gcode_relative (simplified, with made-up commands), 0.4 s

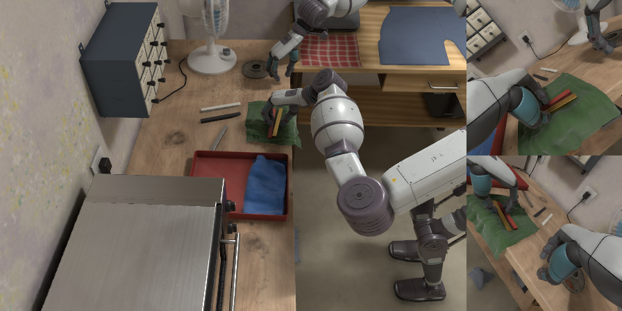R 669 -337 876, 0 -1 -100, 91 42 -1, 24, tips 21 36 153, 30 80 155, 6 81 154. L 683 -103 852, 21 -3 -98, -96 16 -21, 20, tips 21 -38 154, 30 -78 155, 5 -78 155. Base. Camera 700 984 1855, 9 -67 -74, -100 -9 -4

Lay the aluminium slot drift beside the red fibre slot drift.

T1 G91 G1 X0.0 Y0.0 Z0.0 A0.0 B0.0 C0.0 S24.3
T2 G91 G1 X33.1 Y13.7 Z17.9 A0.4 B2.8 C-1.9 S25.1
T2 M100 (thumb) -0.2 2.3 0.0
T2 M100 (index) 0.0 -2.5 0.0
T2 M100 (middle) 0.0 -3.0 -0.1
